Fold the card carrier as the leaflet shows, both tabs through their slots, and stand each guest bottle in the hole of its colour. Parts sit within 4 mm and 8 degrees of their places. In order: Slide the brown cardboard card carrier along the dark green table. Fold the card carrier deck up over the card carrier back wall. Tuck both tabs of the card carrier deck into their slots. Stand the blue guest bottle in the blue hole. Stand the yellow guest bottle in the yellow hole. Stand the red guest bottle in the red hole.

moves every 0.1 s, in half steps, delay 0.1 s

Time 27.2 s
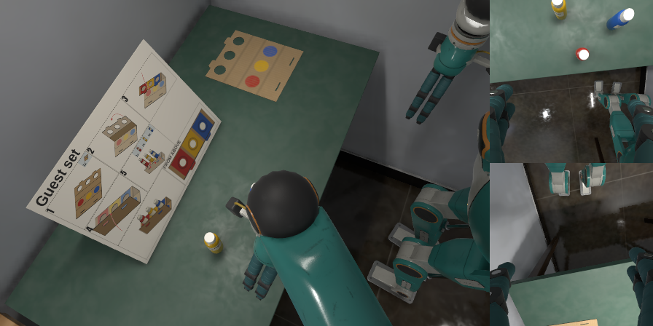C565 R585656358501600500444501417126t500425646i512574647m488574647e627549396 L503642273500600500557500582126t500575645i512426647m488426647e541595210

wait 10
B500501499
B501504498
B501508495
B502512493
B502516490
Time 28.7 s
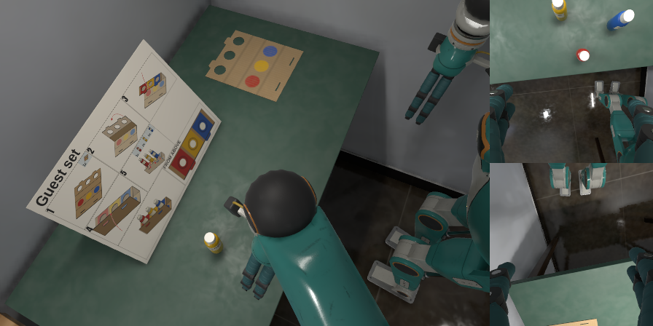C565 R585656357501600500443500418126t500425646i512574647m488574647e626549395 L501642273500600500557500582126t500575645i512426647m488426647e540595210

B503519488
B503522486
B504525484
B504528482
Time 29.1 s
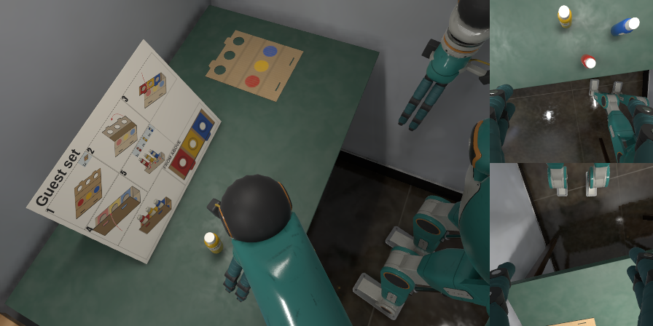C565 R581656353501600500441500420126t500425646i512574647m488574647e624549390 L495642272500600500560500580126t500575645i512426647m488426647e530595207

B505531481
B505533479
B506534478
B506536477
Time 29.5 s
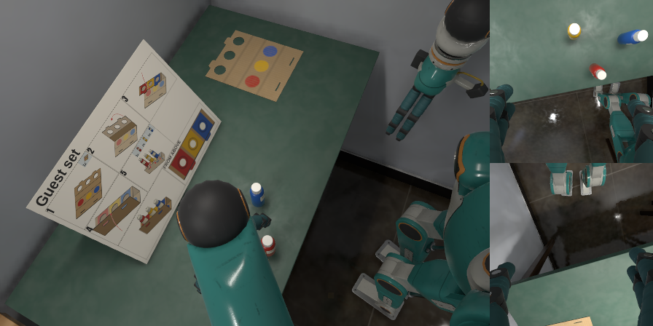C565 R574656347501600500436501423126t500425646i512574647m488574647e620549381 L483642271500600500565500576126t500575645i512426647m488426647e515595204

B506537477
B506537477
B506537477
B506537476
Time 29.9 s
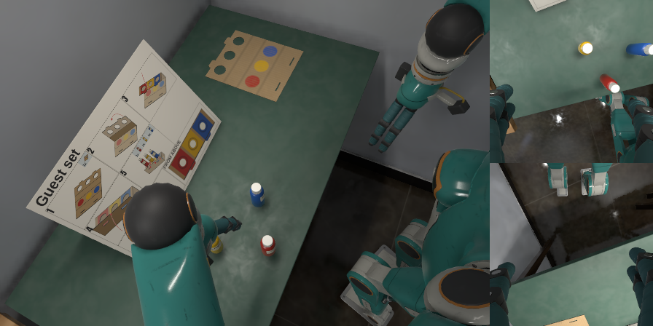C565 R566656340501600500431501428126t500425646i512574647m488574647e613549370 L469642270500600500570500571126t500575645i512426647m488426647e497595202

B506537476
B505536477
B505535479
B505532480
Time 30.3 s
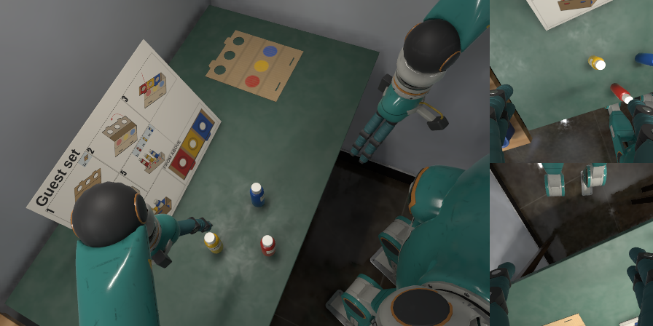C565 R557656333501600500425501433126t500425646i512574647m488574647e606549360 L456642271500600500575500566126t500575645i512426647m488426647e478595201

B505530481
B505528482
B504525484
B503522486
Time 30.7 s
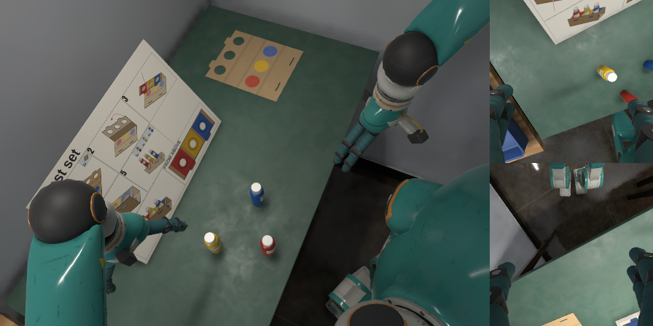C565 R549656328501600500422501438126t500425646i512574647m488574647e600549352 L444642272500600500579500561126t500575645i512426647m488426647e462595201

B503519488
B502515490
B501511493
B501508496
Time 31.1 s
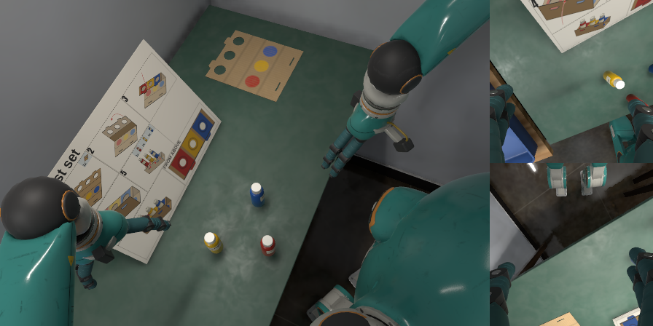C565 R544656325501600500419501441126t500425646i512574647m488574647e596549347 L437642273500600500581500558126t500575645i512426647m488426647e452595201

B501504498
hold
hold
hold
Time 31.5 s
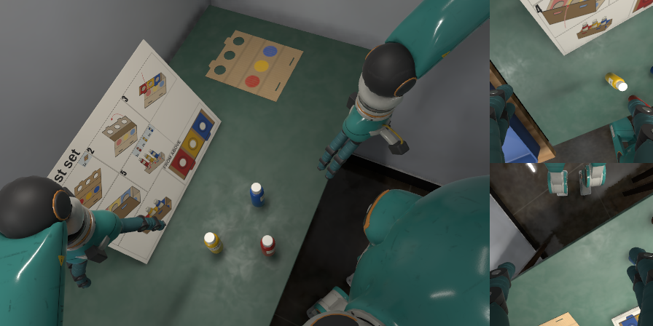C565 R542656325501600500419501442126t500425646i512574647m488574647e595549346 L435642273500600500582500558126t500575645i512426647m488426647e450595201

hold
hold
hold
hold
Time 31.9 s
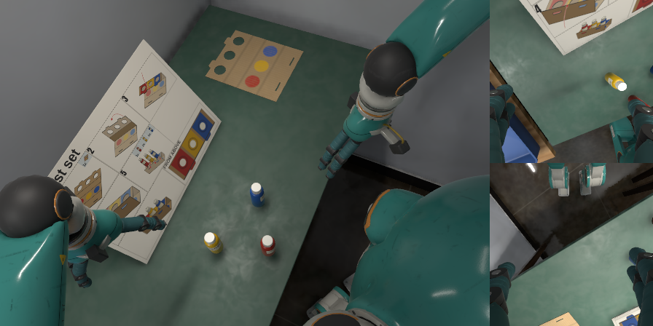C565 R542656325501600500419501442126t500425646i512574647m488574647e595549346 L435642273500600500582500558126t500575645i512426647m488426647e450595201

R494500519500498500500 L513500518500506500500t500495500i500505500m500505500
R484500540500494500500 L525500536500512500500t500488500i500512500m500512500
R478502559500490500500 L535502554500518500500t500488500i500512500m500512500
R473502573500488500500 L542502568500522500500t500490500i500511500m500511500
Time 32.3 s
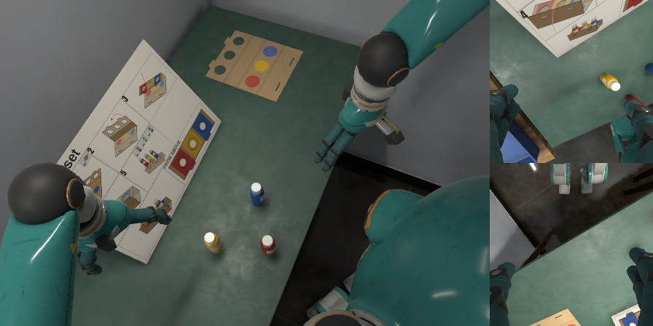C565 R540656330501600500421500439126t500425646i512574647m488574647e595550349 L439642279500600500585500553116t500567646i512434647m488434647e447600205

R466502587500486500500 L553502580500526500500t500493500i500511500m500511500e468538591
R461504598501484502500 L561502591500530500500t500494500i500511500m500511500e479504595
R461506605504484502500 L565502596500532500500t500495500i500511500m500511500e486496602
R461506608505484504500 L567506597500532500500t500494500i500511499m500511499e494494607
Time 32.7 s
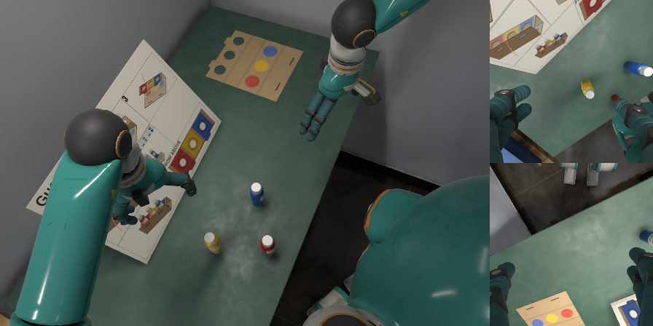C565 R532656350500600500428500430126t500425646i512574647m488574647e596558358 L451643297500600500594500533094t500558646i512447647m488447647e441607224

R458504607510482515500 L566506598502532499500t500493500i500511495m500511495e503488605
R459508606516482523500 L566506598502532499500t500492499i500512490m500512490e511484607
R461512605516484523500 L567508597500532500500t500491499i500513485m500513485e519488608
R459510606511484519500 L569508599500532500500t500491496i500511488m500511488e528498610
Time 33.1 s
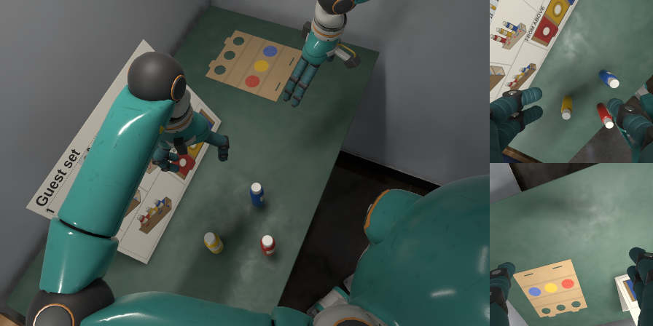C565 R523658374489599507438498422126t500425646i512574647m488574647e596566365 L466644319500600500600500509071t500550646i512462640m488462640e441605248

R459514606507482510500 L566514598502532499500t500491493i500510493m500510493e534508605
R460524603503482505500 L562522596502532499500t500491490i500510498m500510498
R460540593501484502500 L558536587502530499500t500488487i500506499m500506499
R466554584501488502500 L554552577502526499500t500489490i500505499m500505499
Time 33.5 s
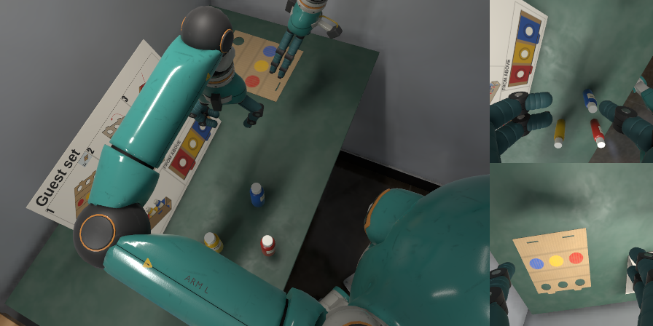C565 R514662398481598508449497414126t500425646i512574647m488574647e594578372 L480648340500600499599500485046t500538637i512475631m488475631e449606272

R473556570503490500500 L543554562503522500500t500491494i500503500m500503500
R477550555503490500500 L537548553501518502500t500494498
R483540541501492502500 L529540541500514500500t500495500
R486528532501496502500 L521530530502510499500t500495500
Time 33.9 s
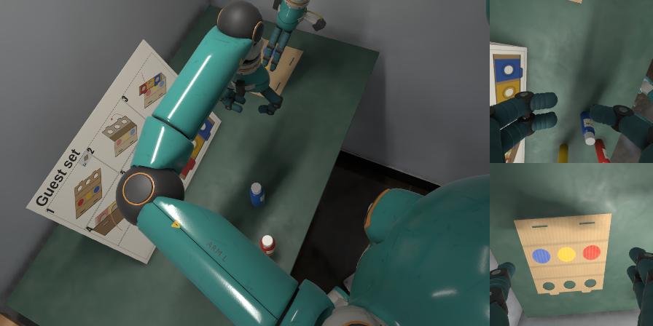C565 R509674412481598506456497410126t500425646i512574647m488574647e584594375 L490659354500600499595500469032t500527629i512478631m488478631e457612286

R493514517 L510516515t500495499i500502499m500502499
R498504504 Lt500498500i500501500m500501500
Lt500499499i500502499m500502499
Lt500500501i500499500m500499500
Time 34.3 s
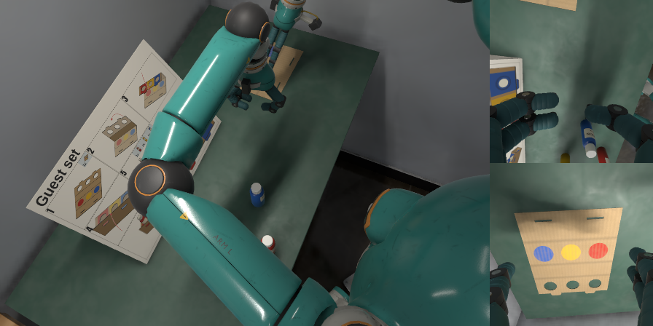C565 R507677415480598507457497410126t500425646i512574647m488574647e581600375 L492662357500600500594500466026t500522629i512480630m488480630e460614290

R498504501 Li500499500m500499500
R498516501
R500530500
R502542499
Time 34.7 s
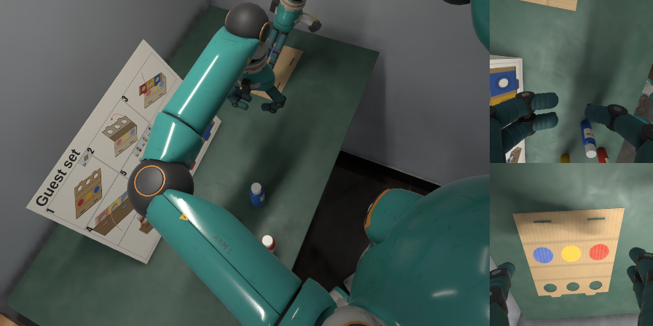C565 R507679415480598507457497410126t500425646i512574647m488574647e581601375 L492662357500600500594500466026t500522630i512479630m488479630e460614290

R500552500
R500558500
R500558500
R503550500
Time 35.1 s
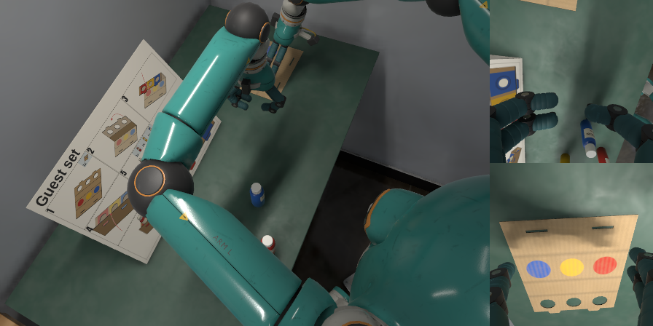C565 R507691415480598507457497410126t500425646i512574647m488574647e580607375 L492662357500600500594500466026t500522630i512479630m488479630e460614290

R500542500500502500500
R500534500
R500524500
R500512500
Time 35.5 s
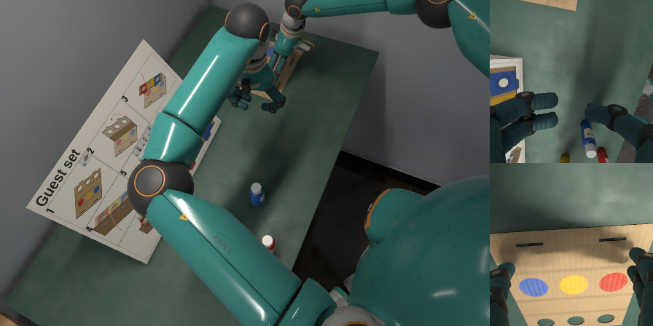C565 R508700415480598507456497410126t500425646i512574647m488574647e578614375 L492662357500600500594500466026t500522630i512479630m488479630e460614290

hold
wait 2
R500502500
R500504500
R498506501
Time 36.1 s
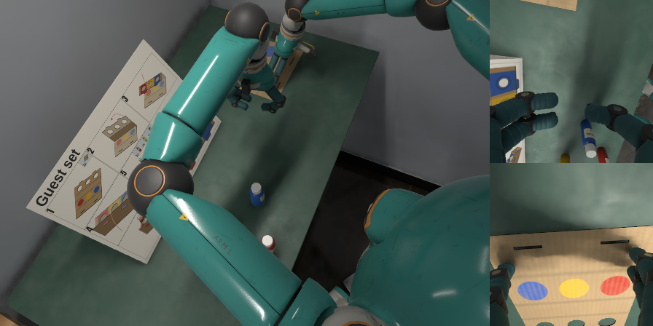C565 R508701415480598507456497410126t500425646i512574647m488574647e578615375 L492662357500600500594500466026t500522630i512479630m488479630e460614290

R499506498
R504506492
R511506485500498500500
R517508476
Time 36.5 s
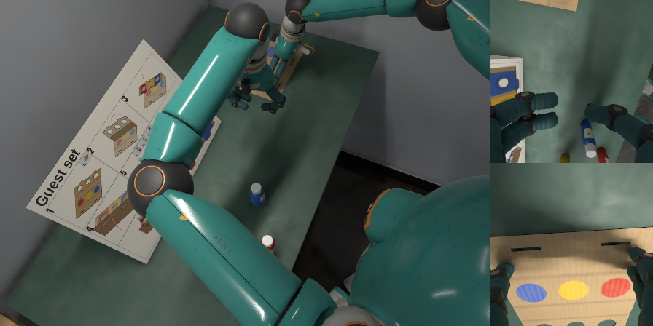C565 R508702414480598507456498410126t500424645i512574647m488574647e578615375 L492662356500600500594500466026t500522630i512479630m488479630e460614290

R521508471
R525510463499498498500
R529512458t500502501
R536514453499498498500
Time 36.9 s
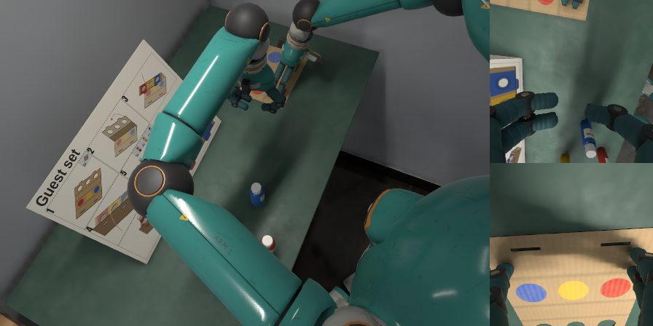C565 R512702408480598507457498410126t500424645i512574646m488574647e583609377 L492662356500600500594500466026t500522630i512479630m488479630e460614290

R539514448499496498500
R542516444499496498500t500503501
R540516443
R541518440498496497500t500504502i500498501
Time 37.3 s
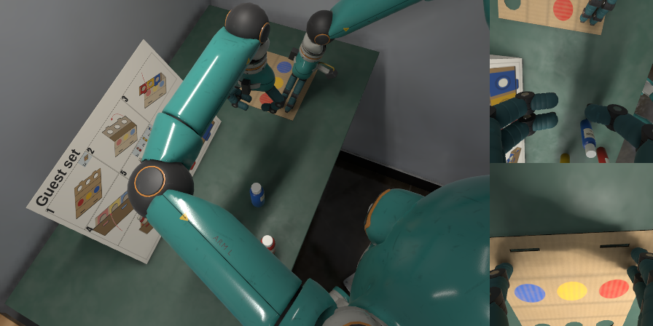C565 R519702397479597507459498409126t500423645i512575646m488574647e588600378 L492662356500600500594500466026t500522630i512479630m488479630e460614290

R537518438
R533518436t500505502
R532518434499496498500t500507502i500497501
R526518433t500508503
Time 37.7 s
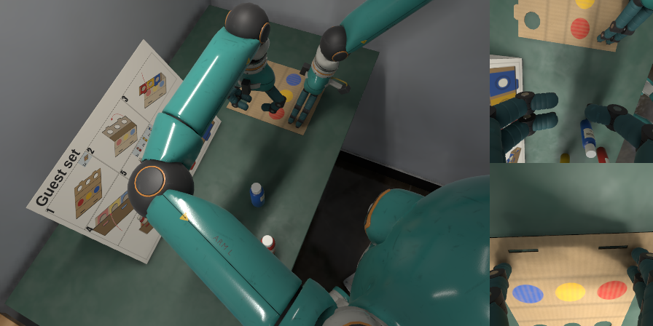C565 R525702385479598507461498408126t500421644i512576646m488574647e590593377 L492662356500600500594499466026t500522630i512479630m488479630e460614290

R522518431498496497500i500496502
R516516428t500509504i500495502
R512516430498496497500t500510504
R507514437t500511504i500495502
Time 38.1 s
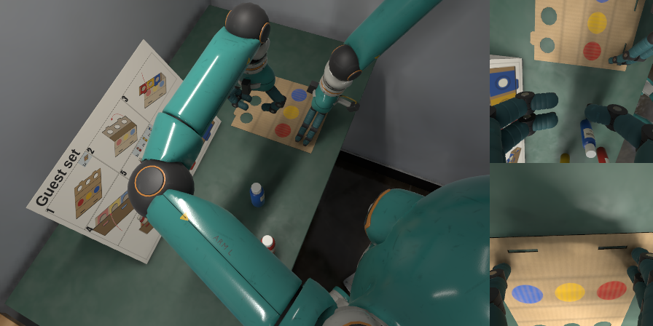C565 R529702371479598506463498407126t500421644i512576646m488574647e586586373 L492662356500600500594500466026t500522630i512479630m488479630e460614290

R506514442499498498500t500512505
R503512449t500513505i500494503
R502510454499498498500t500513505
R503510462t500513505
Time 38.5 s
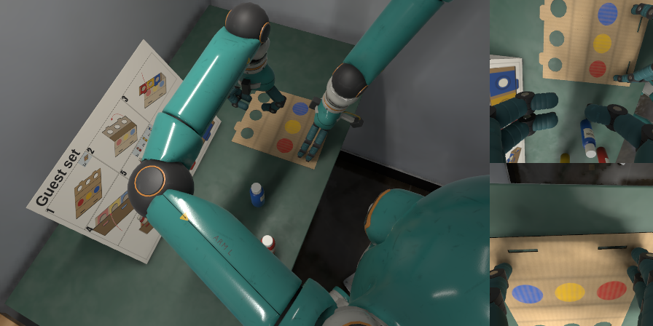C565 R529702360479598506464498407126t500423644i512575646m488574647e581583369 L492662356500600500594500466026t500522630i512479630m488479630e460614290

R503510469
Rt500512504i500494502
hold
hold
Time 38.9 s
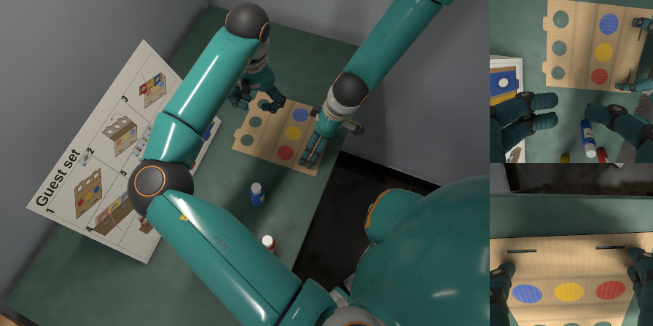C565 R529701356480598506465498406126t500426646i512574647m488574647e580582368 L492662356500600500594500466026t500522630i512479630m488479630e460614290

R507512493497498500500 L498504504
R513510491t500510503e512516514 L497508509
R516510491t500509503i500496501e522518521 L497510509500502500500
R517508493e520518518 L499510508
R514506495t500507503e517514515 L498510511
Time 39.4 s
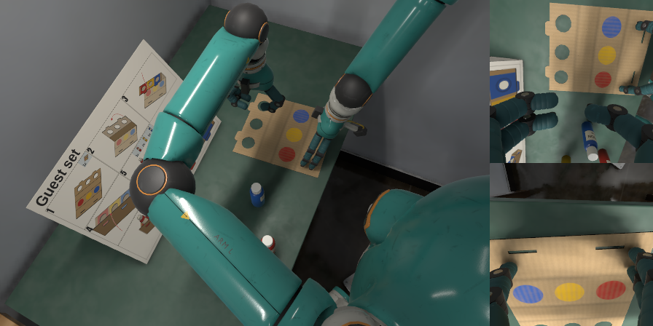C565 R530701354480598506466499406126t500428646i512573647m488574647e582583370 L491663358500600500594500466026t500522630i512479630m488479630e461614291

R508500497t500506502e520512515 L496512512
R505482497t500504502i500498501e530504515 L496514512
R503464498498498501500t500502501i500501500e539494514 L498514514
R506454505500486500500t500495498i500503499e547484511 L498514514
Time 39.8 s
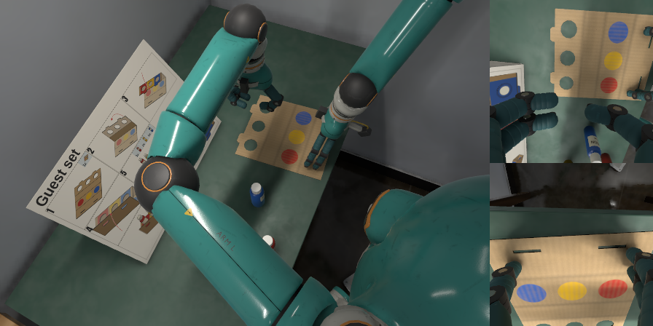C565 R532699354480598505466498406122t500433648i512570648m488574647e586585372 L490666360500600500594499466026t500522630i512479630m488479630e462616292

R515458507499472496500t500493497i500503499e543480506 L496516515
R518464509499460496500t500493497e541480503 L494516516500502500500
R522476511499452496500e538492505 L494520516
R522482511501448494500 L495518518
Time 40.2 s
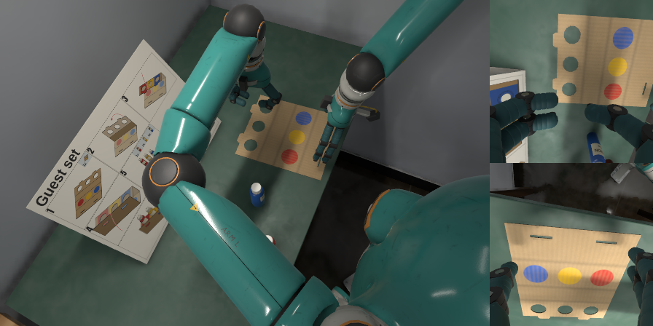C565 R535690355481598502485499401126t500427646i512573647m488574647e596580374 L490669364500600500594499465026t500522630i512479630m488479630e464617294

R524484510501448494500 L495520518
R524484510501448494500 L494518516
R522486511500448493500 L496516515501502502500
R522486511500448493500 L498514514
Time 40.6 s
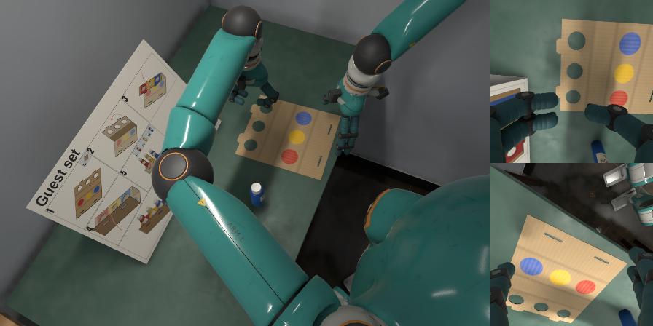C565 R541686357485599495524499403126t500425646i512573647m488574647e604580376 L488673368501600500594499465026t500522630i512479630m488479630e467619296

R524484510501446494500 L496514512
R524484510501448494500 L496514512
R524484510501448494500e518500502 L498512511
R522484511501448494500e513496501 L497510509
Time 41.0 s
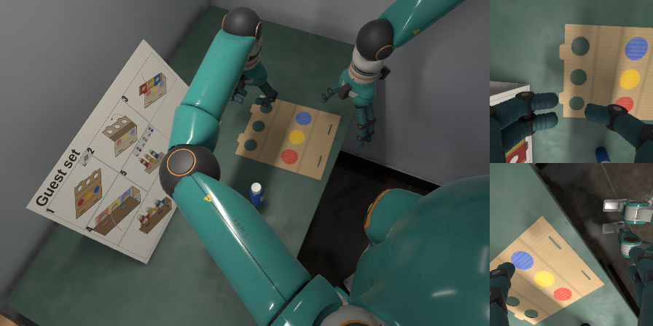C565 R546682359493599491560497420126t500425645i512573647m488574647e611582377 L488676370500600500593500464026t500522630i512479630m488479630e469620298

R521486510501450494500 L497510509
R520486508499454496500 L499508508
R519490506499460496500 L497508507
R515490507500468497500 L497506507
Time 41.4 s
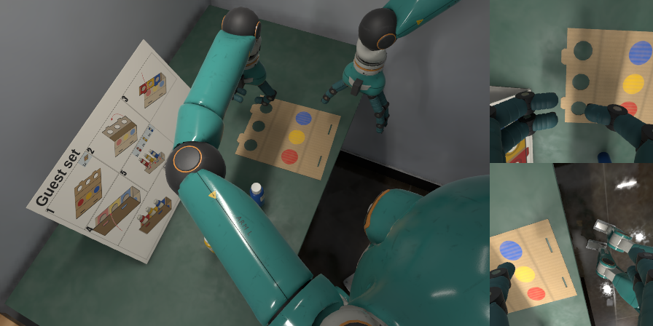C565 R551679361500599490585494448126t500425645i512573647m488574647e614582377 L487678373500600500593500464026t500522630i512479630m488479630e471621300

R511492505500476497500 L497506507
R507496503500486497500
hold
L500502500
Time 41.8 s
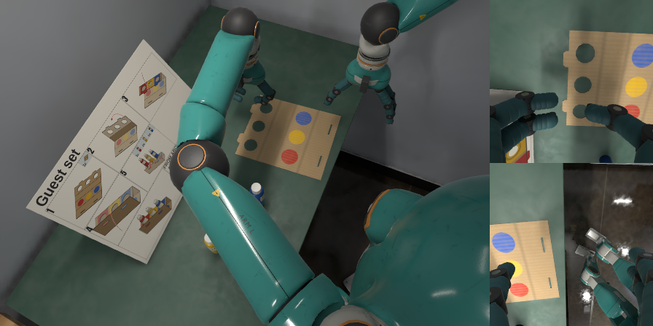C565 R554677362504599490593493464126t500425645i512573647m488574647e616582377 L487679374500600500593500464026t500522630i512479630m488479630e472621301

hold
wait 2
R498516497 L500516497
R498534494 L499534496
R500548493500498500500 L498550494
